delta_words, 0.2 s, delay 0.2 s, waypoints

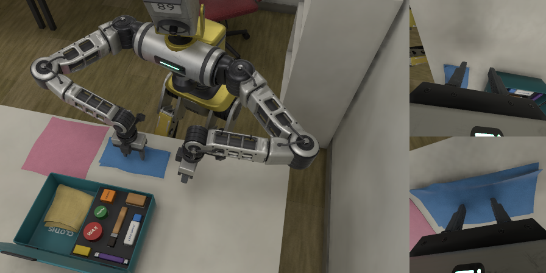R -266 1109 684, 0 100 0, 97 0 -23, 56. L -60 1000 552, -17 98 5, -26 0 -96, 50. Base. Camera 1132, 0 82 57, 100 0 0

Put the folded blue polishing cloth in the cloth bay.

R down 8 cw 1 L left 1 away 1 B500500500
